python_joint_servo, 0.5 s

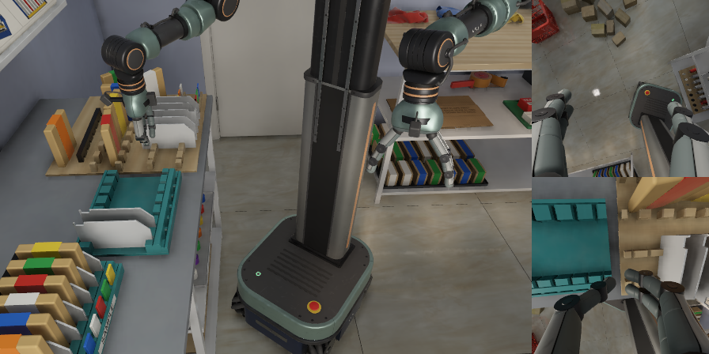R joints -9 12 97 9 -93 143, 344 -319 135, -9 -6 -99, -78 -62 11, 11, tips 0 -15 145, 12 14 146, -12 14 146. L joints -49 18 136 0 -79 116, 203 308 221, 16 16 -98, 21 -97 -12, 126, tips 0 75 145, 12 -74 147, -12 -74 147. Torso joints 935. Base. Camera 881 442 741, -62 -44 -65, -58 82 0
right.servo_j([-0.159, 0.215, 1.694, 0.149, -1.618, 2.499])
right.gripper.move(0.011)
right.move_thumb(0.000, -0.015, 0.145)
right.move_index(0.012, 0.014, 0.146)
right.move_middle(-0.012, 0.014, 0.146)
left.servo_j([-0.852, 0.306, 2.379, 0.009, -1.387, 2.019])
left.gripper.move(0.126)
left.move_thumb(0.000, 0.075, 0.145)
left.move_index(0.012, -0.074, 0.147)
left.move_middle(-0.012, -0.074, 0.147)
torso.move(0.935)
base.move(0.000, 0.000, 0.000)

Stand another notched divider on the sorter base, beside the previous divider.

right.servo_j([-0.477, 0.471, 1.843, 0.373, -1.437, 2.609])
right.gripper.move(0.012)
left.servo_j([-0.851, 0.307, 2.378, 0.009, -1.387, 2.020])
